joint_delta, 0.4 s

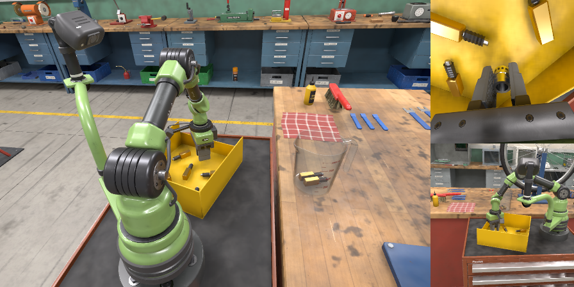R joints -43 62 85 -9 37 52, 269 253 9, 0 0 -100, 31 95 0, 21. Camera -64 -323 504, 46 69 -57, 81 -58 -4

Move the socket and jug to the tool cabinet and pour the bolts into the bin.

R500371517462634463479
